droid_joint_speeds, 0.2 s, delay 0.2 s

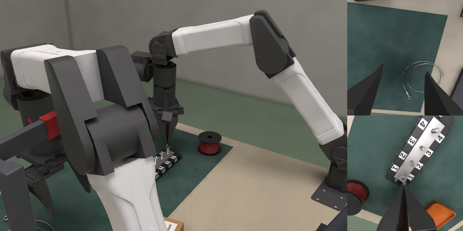R joints 20 42 63 74 90 59, 449 -113 51, 2 1 -100, 62 78 2, 4. L joints 11 27 74 82 89 13, 389 221 110, -5 -1 -100, -4 100 -1, 75. Camera -85 500 546, 57 -68 -46, -77 -64 1

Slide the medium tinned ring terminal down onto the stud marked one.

[0.00, 0.00, 0.05, -0.05, 0.01, 0.00, 0.98, 0.00, 0.00, 0.00, 0.00, 0.00, 0.00, 0.00]
